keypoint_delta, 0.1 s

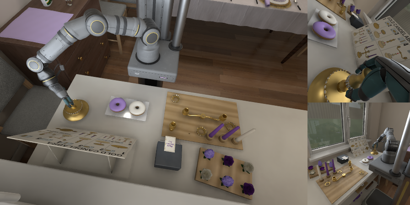R -407 711 426, 0 100 0, 64 0 -77, 43, tips 13 12 105, 18 67 106, 3 67 106. Base. Camera 1597, 4 86 52, 100 -5 0

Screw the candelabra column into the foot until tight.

R500500500503500497497500504t500504500i500496500m501496500 B500500500
